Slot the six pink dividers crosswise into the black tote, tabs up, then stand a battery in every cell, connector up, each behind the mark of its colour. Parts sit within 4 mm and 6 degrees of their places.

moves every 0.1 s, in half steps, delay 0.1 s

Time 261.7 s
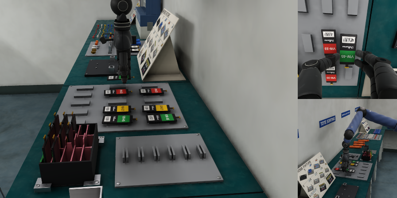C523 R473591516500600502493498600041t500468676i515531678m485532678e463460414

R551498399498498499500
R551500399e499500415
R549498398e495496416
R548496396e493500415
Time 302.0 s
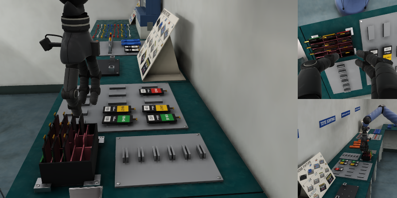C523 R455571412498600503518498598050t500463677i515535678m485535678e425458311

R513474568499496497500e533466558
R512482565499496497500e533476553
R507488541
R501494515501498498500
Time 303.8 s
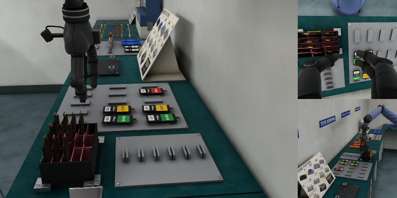C523 R453570425499599516500484599048t500464677i515535678m485534678e425461309

R489522502511490499500
R495526502e494520485
R497518503
R497508501
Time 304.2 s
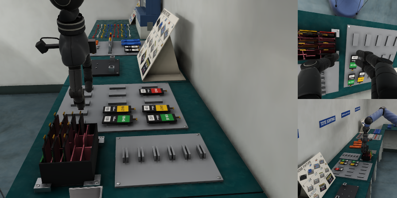C523 R451576425498597524492476597048t500464677i515535678m485535678e423467304

Re497518490
R498500499
hold
hold
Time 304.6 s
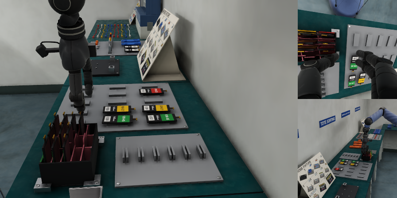C523 R451576425498597524492476597048t500464677i515535678m485535678e423469303

hold
R497500503
hold
R497500501
Rt500498500
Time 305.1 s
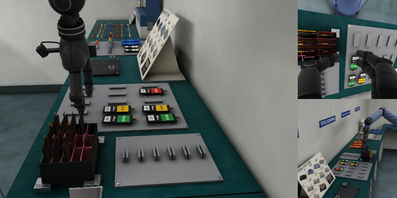C523 R451576425498597524492476597048t500464676i515535678m485535678e423469303

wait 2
Rt500498501
R497500501
R498500499
hold
R498500499
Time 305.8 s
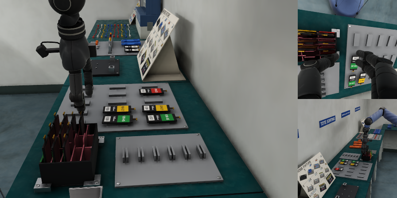C523 R451576425498597524492476597048t500464676i515535678m485535678e423469303

hold
Rt500497501
hold
Rt500496501
R497498501
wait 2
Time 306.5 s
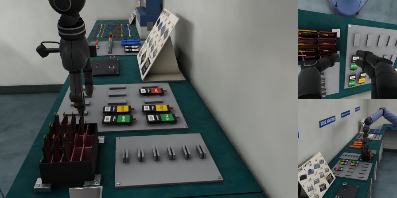C523 R451576425498597524492476597049t500464677i515535678m485535678e423469303

R497494501
R497490501
R497476501t500499500
R497466501i500501500m500501500
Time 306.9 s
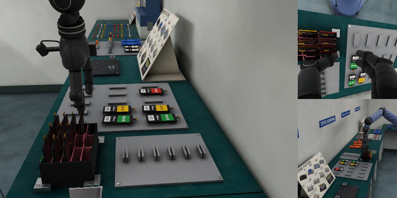C523 R451574425498597524492476597051t500461677i515535678m485535678e422469303

R504468501494506500500t500501499
R512478502485514501500
R518484504480520502500
R520486505478522501500
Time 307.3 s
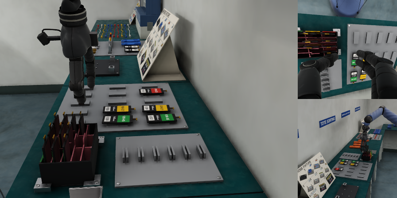C523 R453570424499598518499482598051t500462676i515535678m485536678e424464306

R520486503477522500500
R520488503479520499500
R512492502485514499500
hold
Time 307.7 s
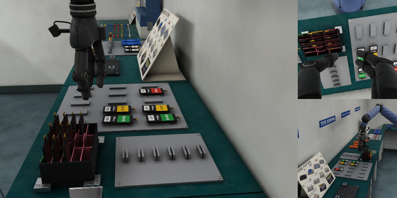C523 R458568424500600503515497599051t500462676i515535678m485536678e432454320

hold
hold
hold
hold
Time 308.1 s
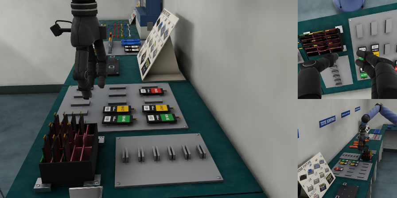C523 R458568424500600502515498599051t500462676i515535678m485536678e432454321

hold
hold
R510510533500494500500
R522526565500490500500e545498562
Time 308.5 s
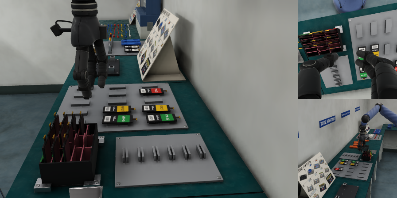C523 R459568426500600502513498599051t500462676i515535678m485536678e434454324

R530538584500488500500e556502583
R530542586501486498500e554510582
R529546584501486498500e553518581
R529548582501488498500e550522583
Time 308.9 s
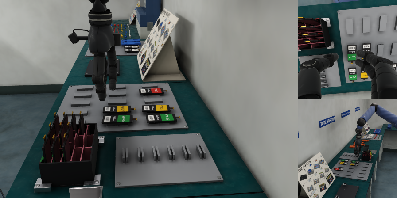C523 R465577442499600501505499600051t500462676i515535678m485536678e444454338

R531548582501488498500e548524582
R531546582503488499500e543526578
R527542577503488499500
R521536562501490498500
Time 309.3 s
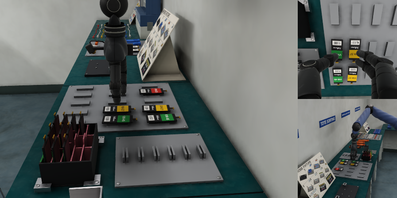C523 R472587458499600501497499600051t500462676i515535678m485536678e454457357

R511520537
hold
hold
hold
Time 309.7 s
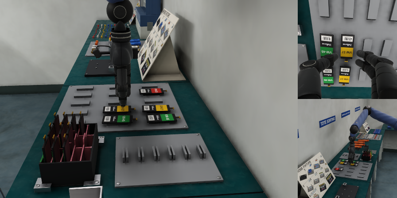C523 R475591465499600501493499600051t500462676i515535678m485536678e458460366

hold
hold
hold
hold
R499516502
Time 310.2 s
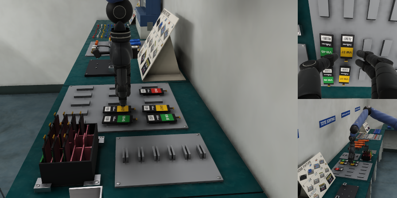C523 R475591465499600501493498600051t500462676i515535678m485536678e458460366

R499534502501500498500
R500542500
R498536499e509524505
R497524501e506514502
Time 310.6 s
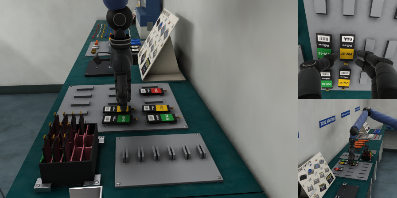C523 R475597465500600502493498600051t500462676i515535678m485536678e460465366

R497510503
hold
hold
Rt500504500i500496500m500496500
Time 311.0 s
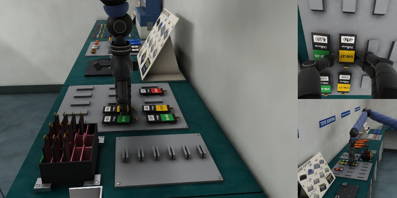C523 R475601465500600502493498600051t500462676i515535678m485536678e461466367

Rt500511500i500490500m500490500
Rt500503500i500498500m500498500
Rt500505499i500497499m500496499
Rt500508497i500494498m500494498
hold
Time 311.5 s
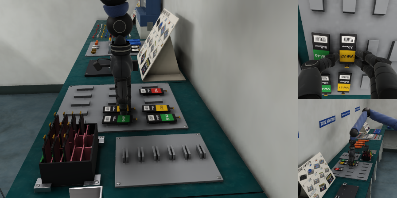C523 R475601465500600502493498600043t500466677i515532678m485532678e461466367

R498492499t500510498i500492499m500492499
R504460493t500509498m500492498
R514430484
R538438458e478474454
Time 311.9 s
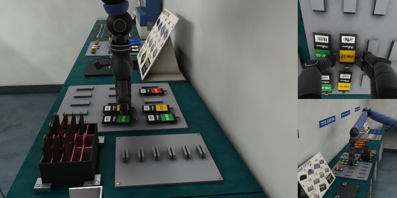C523 R476598464500600502493498600041t500467676i515531678m485531678e460465366

R559468431e478490442
R575490418499498502500e481504439
R576498414e483510444
R576498414e483510450
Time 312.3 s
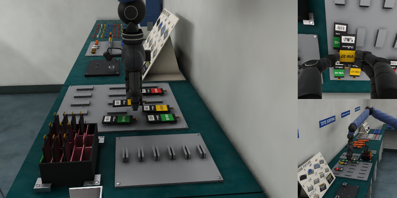C523 R487590451500600502493498600041t500467676i515531678m485531678e455461355

R573498415e486518453
R573498415499498497500e490540448
R574500413e493540453
R576502414e493526466
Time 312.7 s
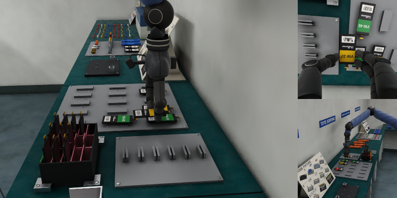C523 R505591430499600503491497600041t500467676i515531678m485531678e451467341

R575498418e493514477
R575500418e495512484
R572504419e498514489
R558524435499498497500
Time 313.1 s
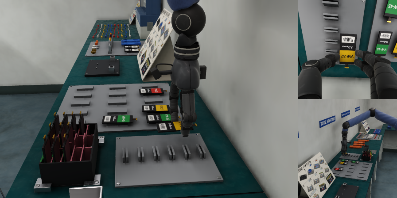C523 R521591412499600503491497600041t500467676i515531678m485531678e449469336

R539544454e510542495
R518536477e512546496
R504516493t500507498i500495498m500495499e510538497
Rt500502500i500498500m500498500
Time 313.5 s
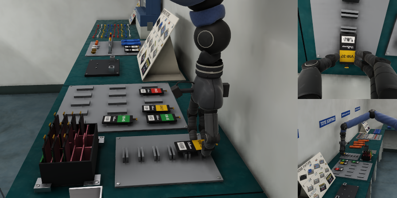C523 R529598403499600503490497600041t500467676i515531678m485531678e450475335

Rt500499500i500501500m500501500
Rt500498500i500502500m500502500
Rt500497500i500503500m500503500
Ri500503500m500503500
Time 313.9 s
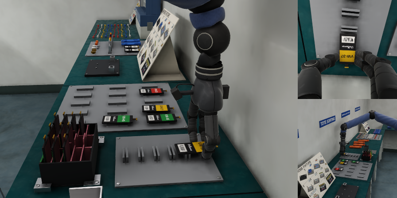C523 R529599403500600502490498600045t500465677i515533678m485533678e450477334

Ri500503500
hold
R500496500500502500500
R510498501500514500500
R521500501500524500500t500499500
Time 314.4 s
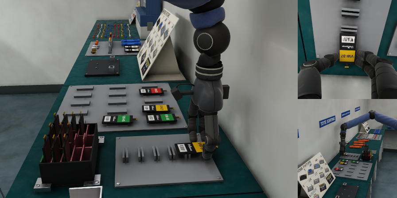C523 R529599403500600502491498600050t500463677i515536678m485535678e450477334

R529502501500530500500
R527502501500530500500
R515500499500520500500
hold
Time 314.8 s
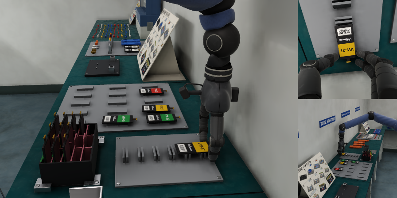C523 R535600403500600502511498599050t500463677i515536678m485535678e453479337

hold
hold
hold
hold
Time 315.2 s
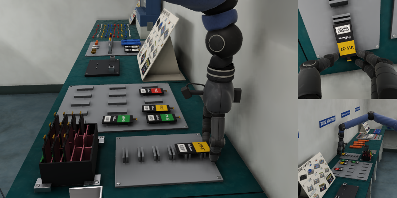C523 R535600403500600502514498599050t500462677i515536678m485535678e453480338

hold
R497496503500498500500
R496496505500496500500t500504500i500496500m500496500
Rt500505500i500495500m500495500
Rt500505500i500495500m500495500
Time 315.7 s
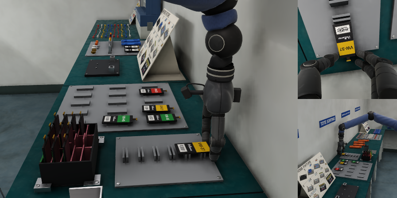C523 R535600404500600502512498599047t500464677i515534678m485534678e453480338

Rt500505500i500495500m500496500
Rt500503499i500498499m500498499
Rt500505499i500496499m500497499
R497494501
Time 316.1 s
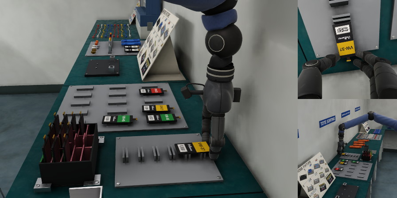C523 R535600404500600502512498599039t500468676i515532678m485529677e453480338

R491476501t500505499i500494499m500497500
R483452501e490476492
R465434499i500493499
R446428496t500505499
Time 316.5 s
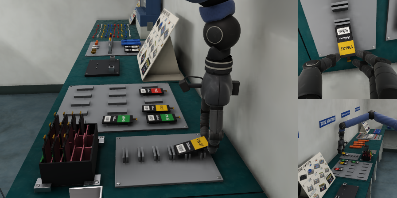C523 R533594404500600502512498599037t500469676i515532678m485526677e451477336

R432436494m500499500
R426448494
R429468493
R439480494e477494469
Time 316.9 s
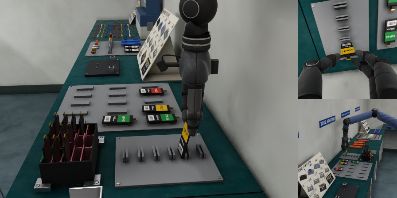C523 R518581402501600502512498599036t500470676i515531679m485525677e442471324

R448480497i500492498m500499500
R454470499
R452446498499500504500
R444424496500502506500i500493499e475468485
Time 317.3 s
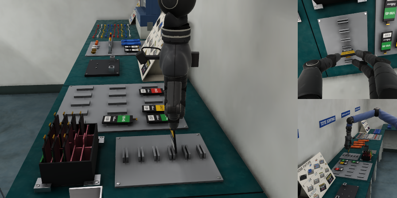C523 R508575401500600502512498599036t500470676i515531678m485524677e437469319

R424432493499504510500m500501500e467446486
R401456492497506514500t500504499i500494499e462438487
R389472490499508516500e463458479
R386480488499506516500t500503499e465488467
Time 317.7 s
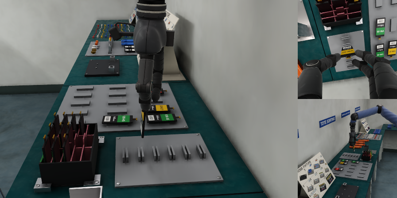C523 R489565399493600501517500599036t500470676i515531679m485525677e428457314

R384486486498504512500e462508455
R386492488e459512452
R396494490i500494498e457496460
R413496494e464490471
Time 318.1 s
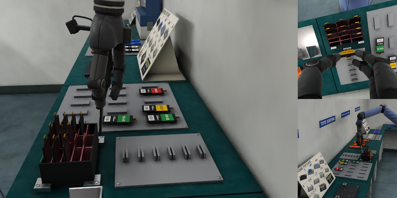C523 R468563397489599501518501598036t500470676i515531679m485525677e422458307

R448496499t500504499e479496482
Ri500494499m500499500e492502491
Rt500505499
hold
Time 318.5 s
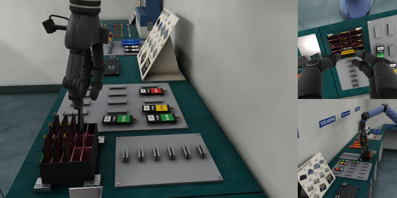C523 R459563396488599501518501598035t500470676i515530678m485525677e416457303

hold
R496496501t500503499m500501500
Rt500502500i500496499
Rt500501500m500502500
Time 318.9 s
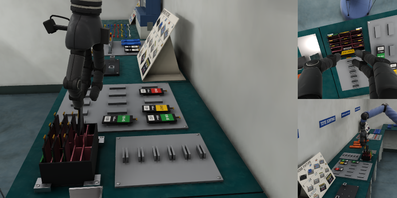C523 R459563396488599501518501598035t500470676i515530678m485525677e416456303

hold
Rt500501500i500497499
hold
R497500501t500503499i500495499m500499500
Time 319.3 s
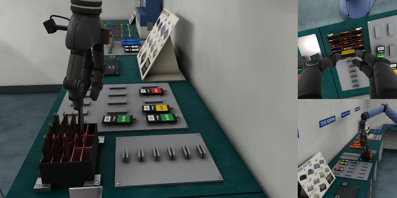C523 R459563396488599501518501598036t500469677i515530678m485526677e416456303

R498522499501502503500t500507498i500493498m500497499
R497546497502502505500t500509497i500491498m500496499
R499560497501502504500e515530499
R498558499499502502500t500508498e515524501
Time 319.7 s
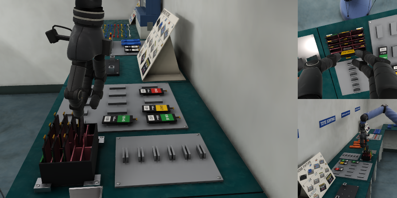C523 R459572396485599502519501598034t500470676i515531679m485523676e419461303

R495546502e510526495
R494536500501500496500i500489497m500499500e501524490
R496522501
R496512501501500496500
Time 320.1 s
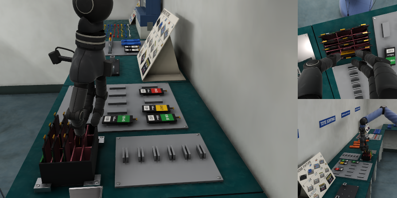C523 R459580396486599502520501598034t500470676i515532679m485522676e420464303

R495508502499500496500
R495508502499500496500
R495506502501500496500
R496506501501500496500
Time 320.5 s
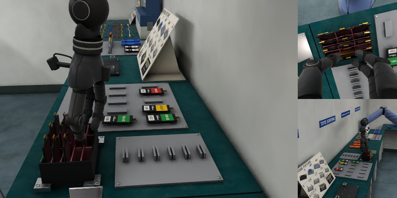C523 R458583396488599502520500598034t500470676i515532679m485522676e420465302

hold
hold
R497498501
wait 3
R497496501
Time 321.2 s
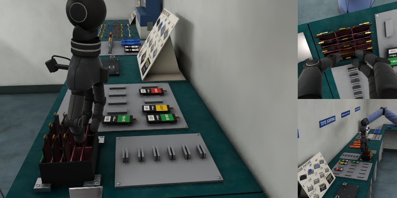C523 R458583396489599502520500598034t500470676i515532679m485522676e420466302

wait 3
Rt500507498i500489497
R497498501t500503499i500495499
Rt500499500i500501500
Rt500498500i500502500m500502500
Rt500497500i500503500m500503500
Rt500496500i500503500m500505500
Rt500496500i500504500m500509501
Ri500500499m500509501
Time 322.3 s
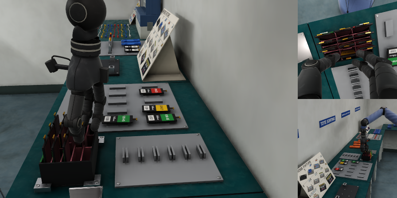C523 R458583395489599502520500598042t500466677i515536679m485526676e420466302

Rm500507501
R499496502m500504501
R501496503
R503492503
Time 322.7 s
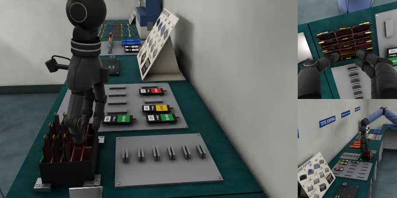C523 R458583396489599502520500598048t500464677i515535678m485534678e420466302

R503486503m500501500
R501474504501500498500
R497460509506498496500
R494456519511496491500
